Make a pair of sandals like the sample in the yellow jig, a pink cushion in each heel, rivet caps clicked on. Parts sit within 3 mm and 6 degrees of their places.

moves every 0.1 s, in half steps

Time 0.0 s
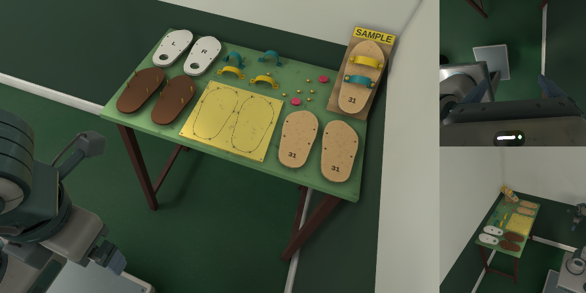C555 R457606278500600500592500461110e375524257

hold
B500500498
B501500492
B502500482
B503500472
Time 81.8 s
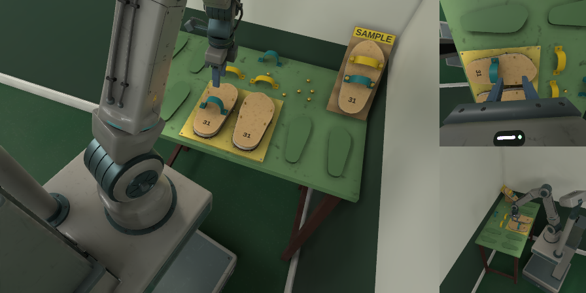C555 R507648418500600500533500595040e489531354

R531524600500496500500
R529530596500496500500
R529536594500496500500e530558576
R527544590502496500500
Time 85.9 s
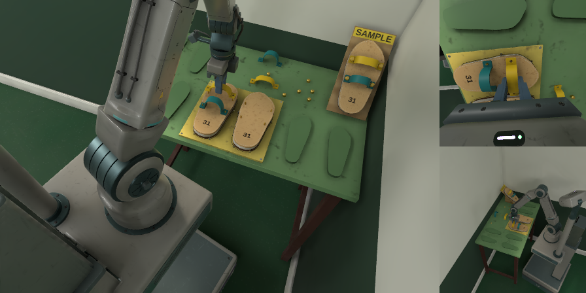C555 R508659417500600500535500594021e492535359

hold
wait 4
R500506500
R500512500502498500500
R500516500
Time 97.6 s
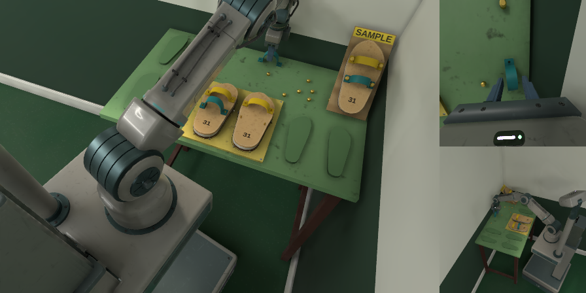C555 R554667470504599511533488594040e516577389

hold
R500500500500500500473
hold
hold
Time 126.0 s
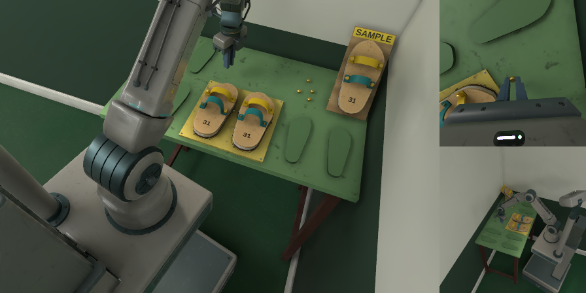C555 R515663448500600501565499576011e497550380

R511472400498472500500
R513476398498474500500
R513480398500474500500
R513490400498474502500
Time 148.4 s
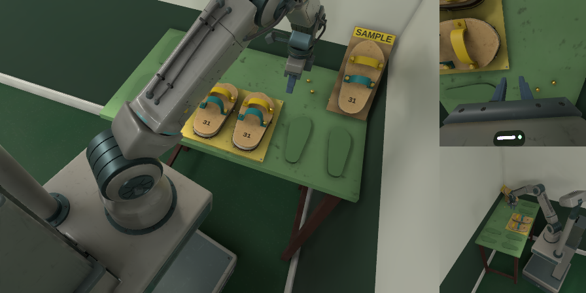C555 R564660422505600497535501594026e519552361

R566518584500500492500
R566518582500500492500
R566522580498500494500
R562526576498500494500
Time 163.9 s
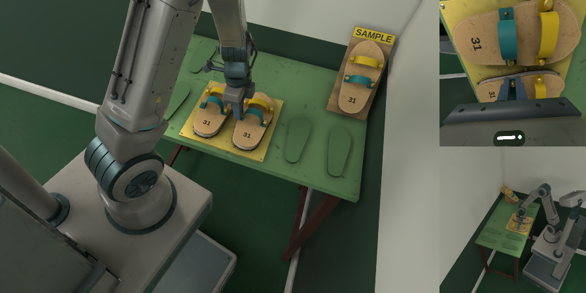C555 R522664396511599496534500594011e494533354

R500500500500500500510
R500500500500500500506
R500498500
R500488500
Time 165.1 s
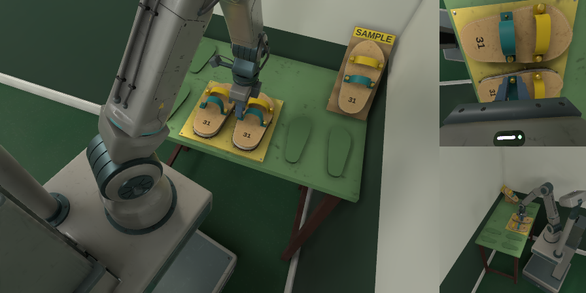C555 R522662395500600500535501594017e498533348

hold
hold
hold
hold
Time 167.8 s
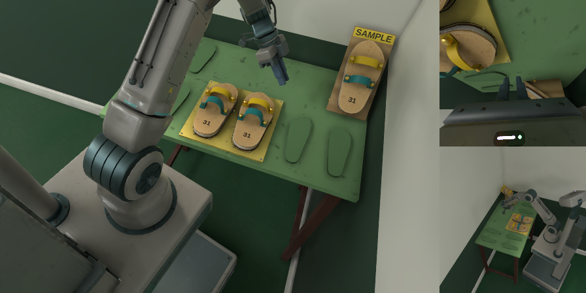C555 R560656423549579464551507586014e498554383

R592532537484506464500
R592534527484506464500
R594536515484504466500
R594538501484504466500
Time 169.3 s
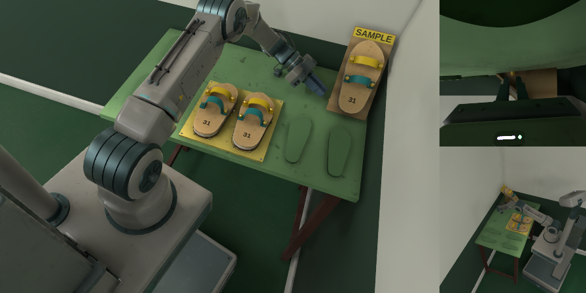C555 R594668425574541447558500581014e505591403

R514508492498476496500
R516510488498470496500
R514512488500474498500
R512510490500484500500
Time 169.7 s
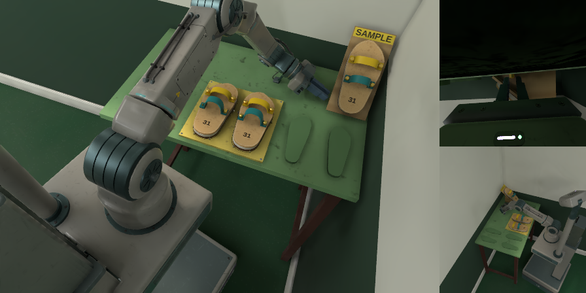C555 R597670423584539461543500591014e502586402

R510508492
hold
R504502498
hold
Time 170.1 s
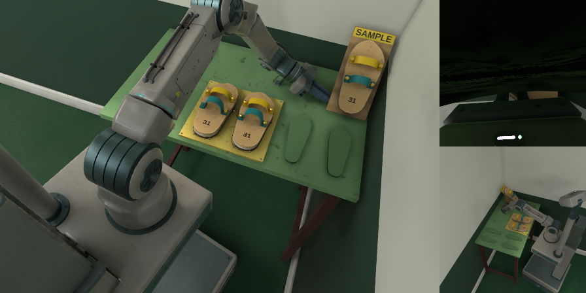C555 R598671422584539463540500592014e502586402

hold
hold
R504500498
R510500496
R512500496
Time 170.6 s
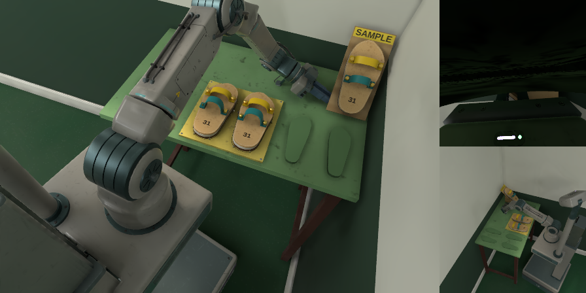C555 R600672422584539463540500592014e503586402

R508500496
R504500498
hold
hold
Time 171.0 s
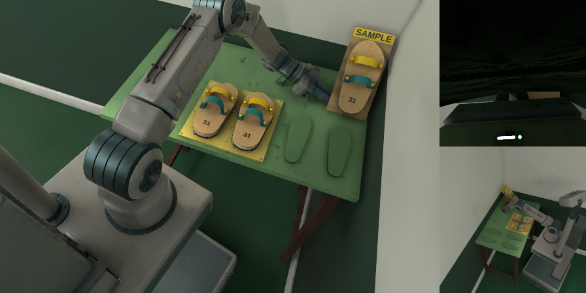C555 R601672421584539463540500592014e504587402

hold
R502500498
R502500498500500500495
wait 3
R502502500500500500497
R502502500500500500504
hold
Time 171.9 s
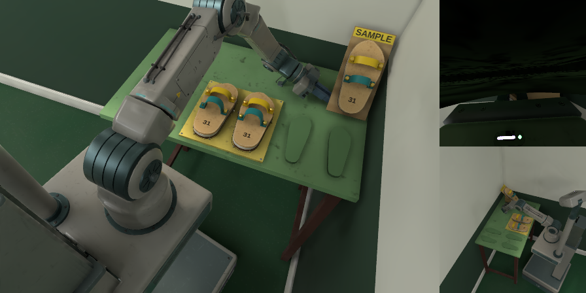C555 R601672421584539463540500592012e504587402

hold
R494500502
R484498506
R468496514
R454496522
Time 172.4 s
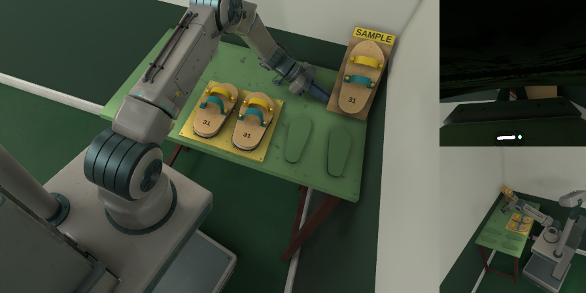C555 R596671423584539463540500592012e502586402

R446498524
R446500524
R454500520
R466502514
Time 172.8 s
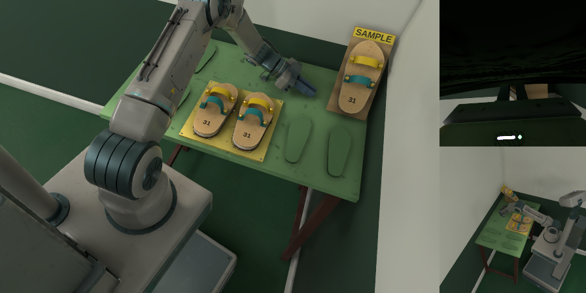C555 R586671428584539463540500592012e496584405

R480502508
R492502504
R498502502
R500502500500500500510
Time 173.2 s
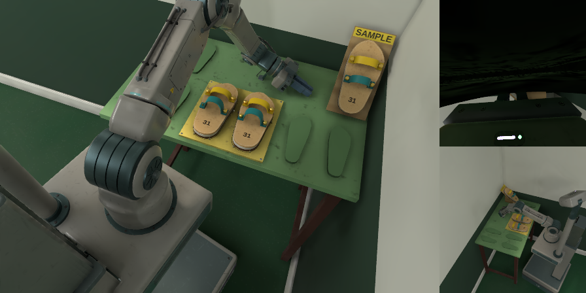C555 R584672429584539463540500592013e494584405

R500500500500500500508
hold
hold
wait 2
R496488500502500502500
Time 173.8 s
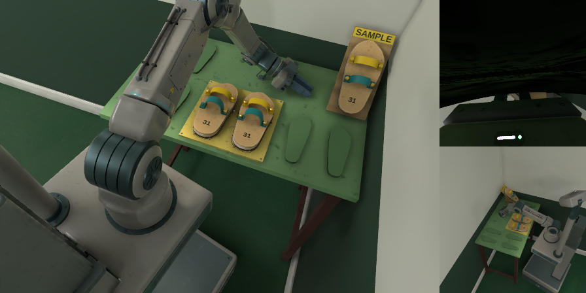C555 R584671429584539463540500592020e494584405

R492476502506500506500
R492472504514502514500
R492478504520506522506
R494482502522508526500
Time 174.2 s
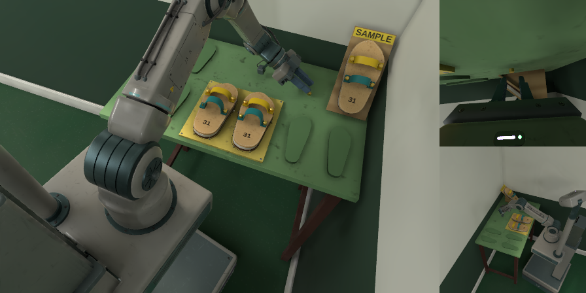C555 R582666429578552466543495590026e496576401

R492482502524508526500
R492480504524508528500
R494480504524508528500
R496480502522510528500
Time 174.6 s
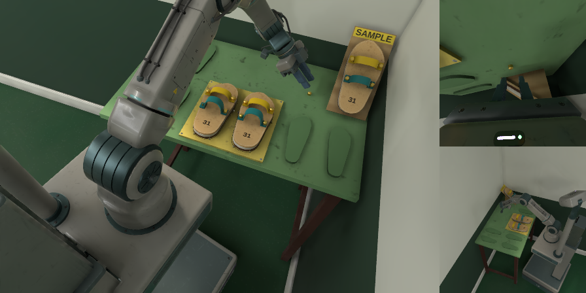C555 R581663430565571472550489586026e501566392

R496480502522510528500
R500478502522510528500
R504482500522512528500
R508490498520512528500
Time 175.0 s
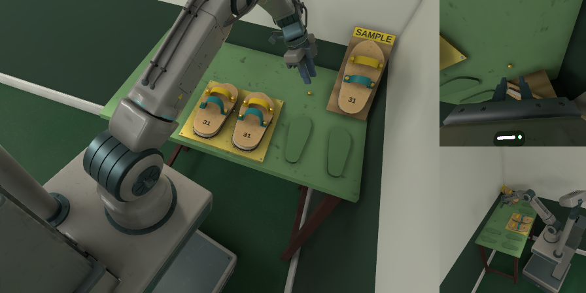C555 R581659430547586480559487580026e509561383

R512498496518512528500
R512508496518512530500
R512518498518512530500
R508526498518514530500
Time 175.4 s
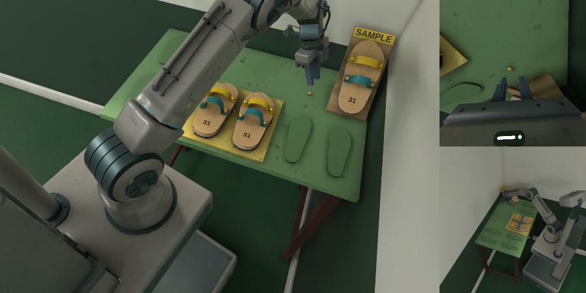C555 R584661430526596488568490573026e519563376

R502526500518514530500
R498526500516514530500
R498524500514512528500
R498522502512510522500
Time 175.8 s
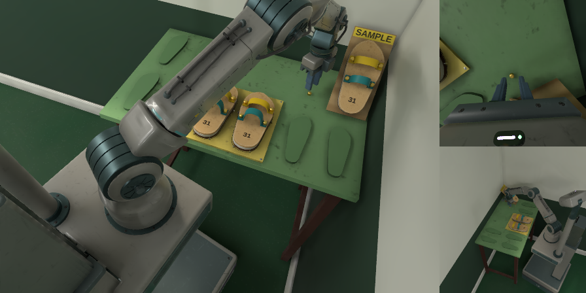C555 R583666430506600497576498565026e528569371

R498518502508506516500
R496510502504504508500
hold
hold
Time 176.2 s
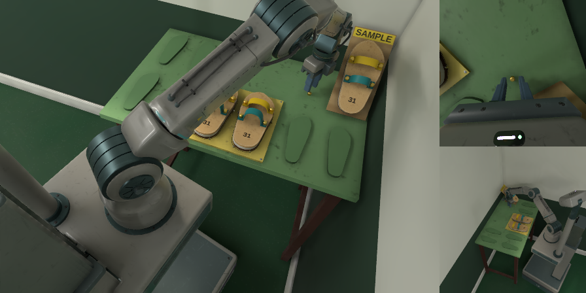C555 R583668430500600500577500563026e531572369

hold
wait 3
R500508500
R500518500
R500526500
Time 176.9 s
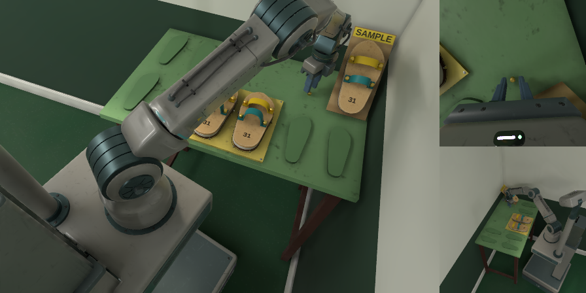C555 R583670430500600500577500563026e531573369

R500528500
R500518500
hold
hold
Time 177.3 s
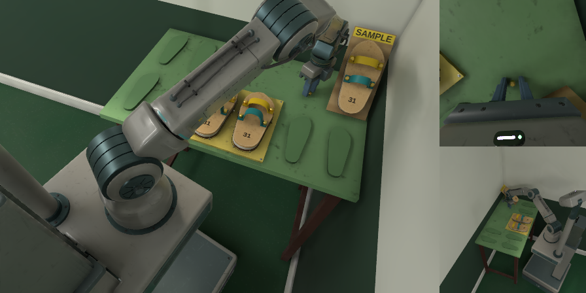C555 R583673430500600500577500563026e532575370

R498500498500500500474
hold
R500500500
hold
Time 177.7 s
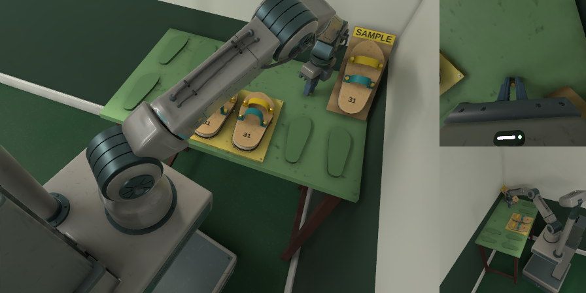C555 R583673430500600500577500563011e532575370

hold
hold
R492484498500498500500
R480468494500496500500
R448452486500490500500
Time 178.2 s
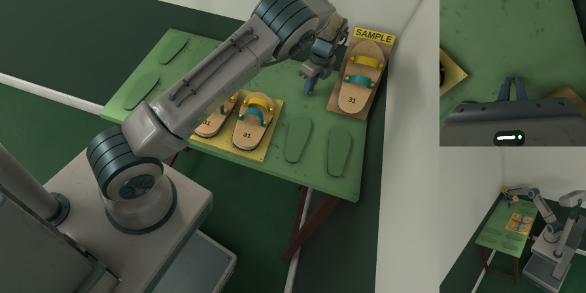C555 R581671429501600500577500564011e531572369

R418450478500486502500
R400448473500484502500
R396452471500482500500
R394456469500482500500
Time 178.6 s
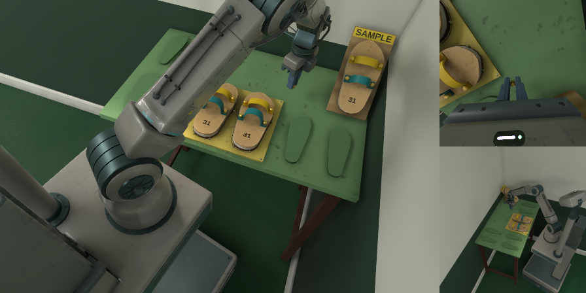C555 R563660425501600500569499572011e521554362

R392460469500482502500
R392464469498484502500
R390466471498484502500
R388468471498484500500
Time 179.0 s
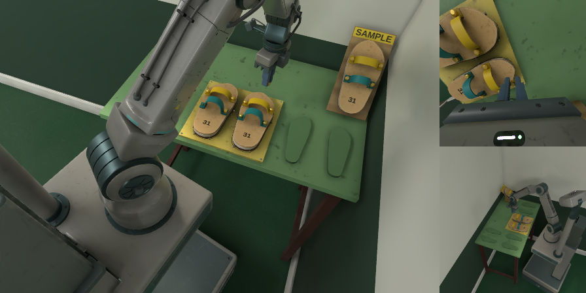C555 R543654419500600500561500579011e508541356

R388472471500482500500
R390478469500482502500
R388486469500482502500
R388496469500484500500
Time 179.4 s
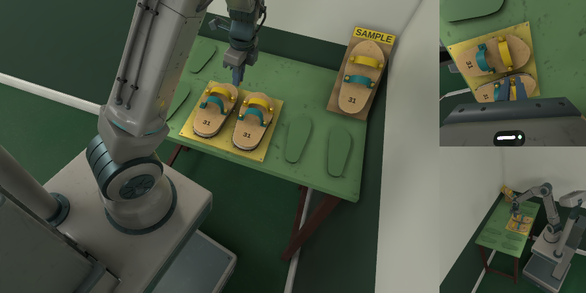C555 R517648413500600500549500587011e495532349

R388508469500484500500
R398530473498484502500
R414552478498484502500
R446560486500486502500
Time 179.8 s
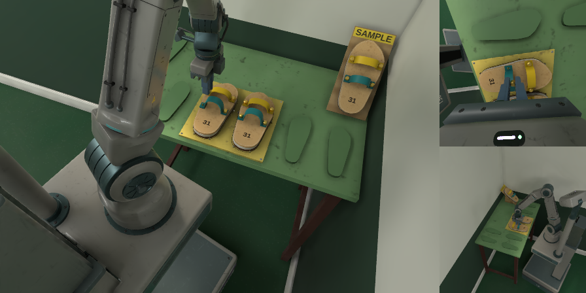C555 R496654407500600500539500592011e487529350

R476552494
R494530498500496500500
R500512500
hold
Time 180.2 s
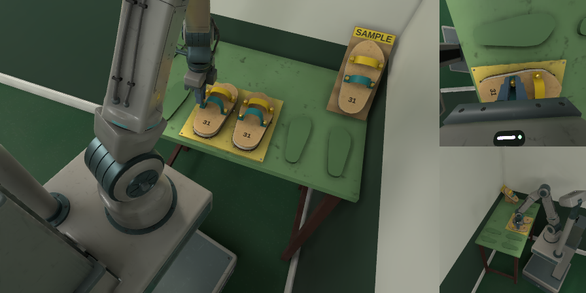C555 R493661406500600500535500594011e489531354

hold
hold
hold
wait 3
R498506502
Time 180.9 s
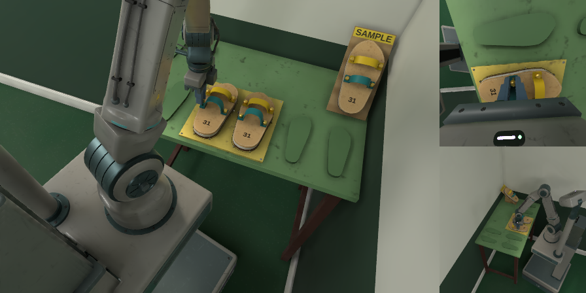C555 R493661406500600500535500594011e489531354

R498514502
R500518502
R500516500
hold
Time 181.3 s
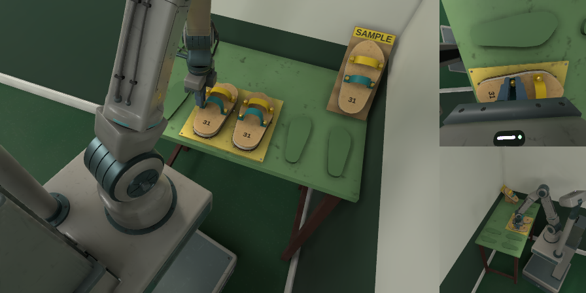C555 R492664407500600500535500594011e490533357

R500504500
hold
hold
R500498500500500500510
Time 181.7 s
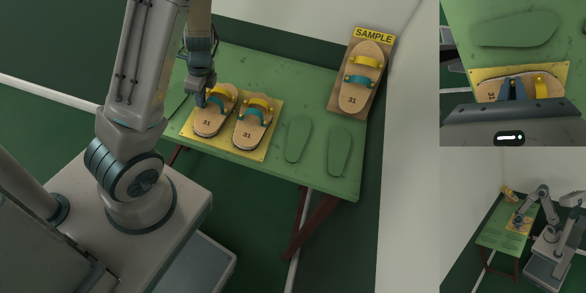C555 R492664407500600500535500594016e490533357

R500500500500500500506
R500498500
R502490498
R502480498
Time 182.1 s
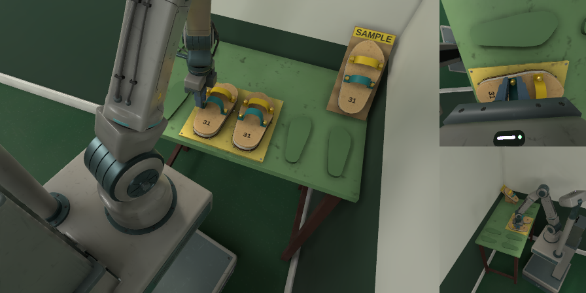C555 R493663406500600500535500594017e490533356

hold
R500494500
hold
R500500500500500500483
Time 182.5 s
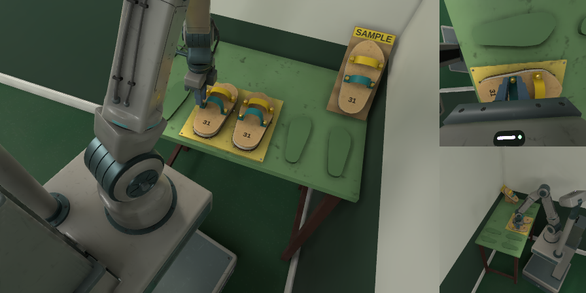C555 R493662406500600500535500594016e489532355

R500500500
hold
hold
R500504500
R500514500
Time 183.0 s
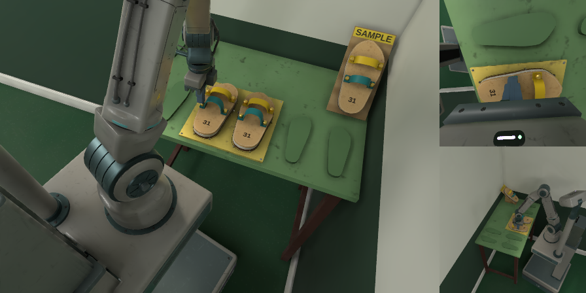C555 R493662406500600500535500594000e490532355

R500522500
R500528500
R500532500
hold
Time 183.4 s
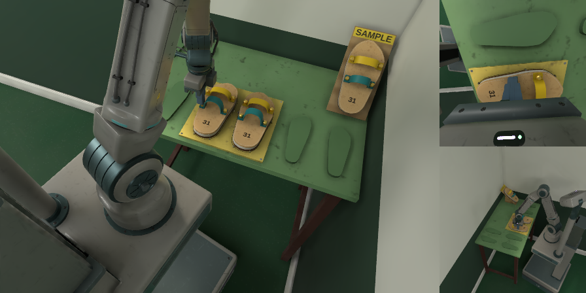C555 R493663406501600500535499594000e490532357

hold
hold
hold
hold
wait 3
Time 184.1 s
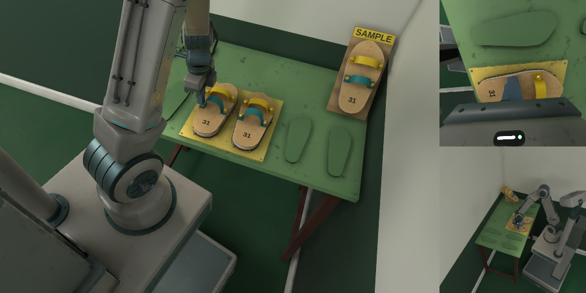C555 R493663407501600500535499594000e490532356

hold
hold
hold
hold
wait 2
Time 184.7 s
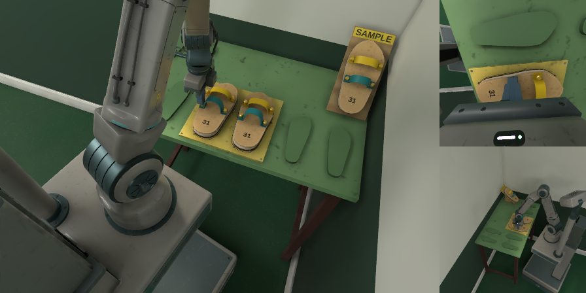C555 R493663407501600500535499594000e490532356

R500502500
R500472500500500502540
R500438500500500502540
R500412498500500500540
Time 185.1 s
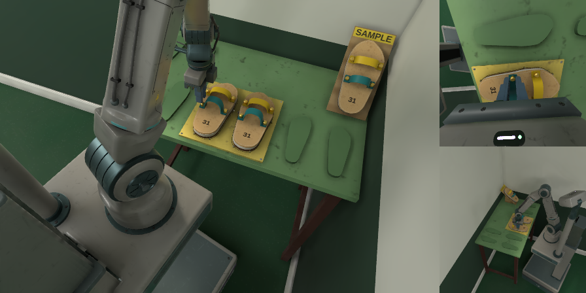C555 R493657407500600500535500594028e487530351

R500408500500500500532
R500414500
R500434500
R500458500
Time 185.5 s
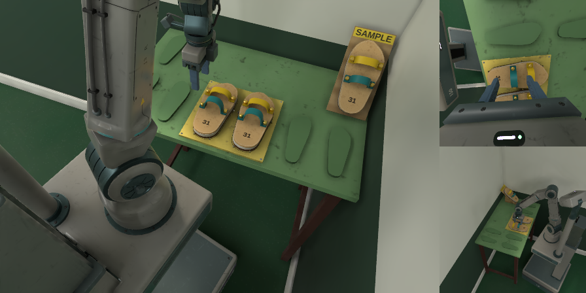C555 R493640406500600500535500594060e478524340

R500480500
hold
hold
hold
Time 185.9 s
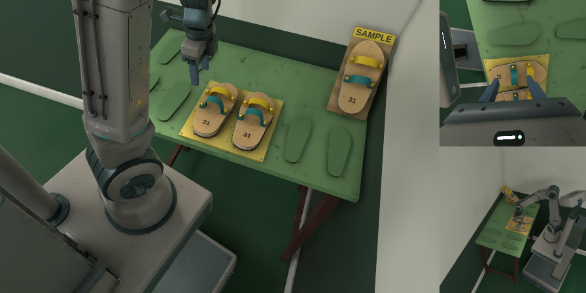C555 R493637406500600500535500594060e476524339

hold
hold
hold
hold
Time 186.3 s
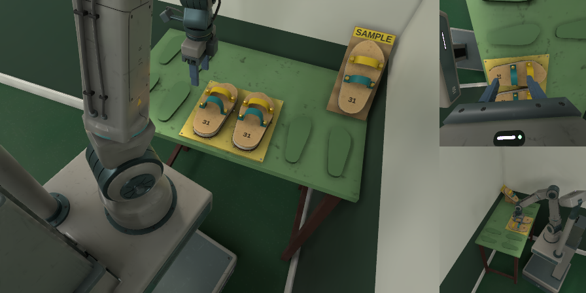C555 R493637406500600500535500594060e476524339

hold
hold
hold
hold
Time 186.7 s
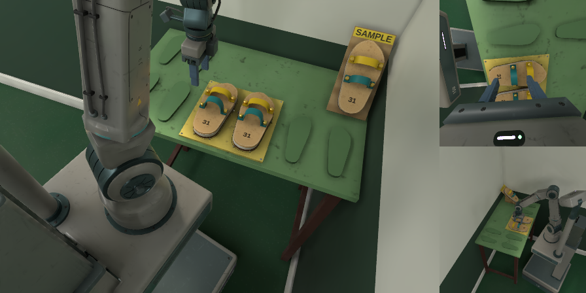C555 R493637406500600500535500594060e476524339

done
